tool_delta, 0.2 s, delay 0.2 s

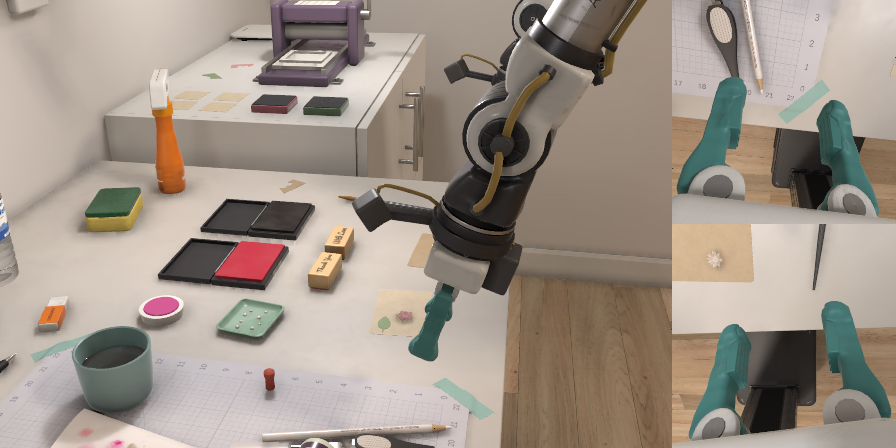R 205 368 971, -28 96 0, 5 2 100, 50. L 77 368 559, -27 96 9, 32 0 95, 50. Camera 476, -1 43 90, 100 3 0

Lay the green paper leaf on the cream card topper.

R496506497498499501500 L499497498500500499500
